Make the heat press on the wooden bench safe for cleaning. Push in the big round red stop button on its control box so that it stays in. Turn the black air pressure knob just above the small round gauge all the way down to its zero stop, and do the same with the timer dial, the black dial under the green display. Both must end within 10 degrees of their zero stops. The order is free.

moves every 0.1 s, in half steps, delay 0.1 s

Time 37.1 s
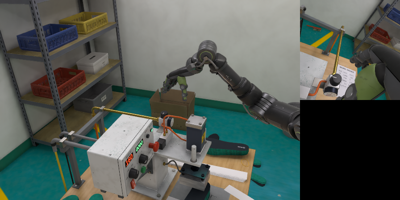C528 R516625497485598485427500569083t516498613i524597611m506602614r489602610l471595592e599634475

hold
hold
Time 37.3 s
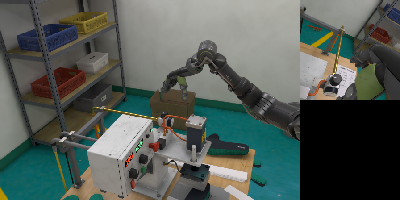C528 R516625497485598485427500569083t516498613i524597611m506602614r489602610l471595592e599634475

hold
hold
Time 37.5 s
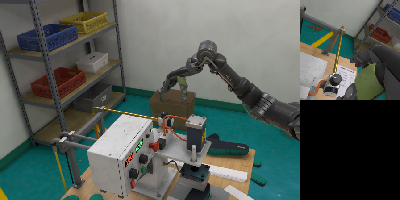C528 R516625497485598485427500569083t516498613i524597611m506602614r489602610l471595592e599634475

hold
hold
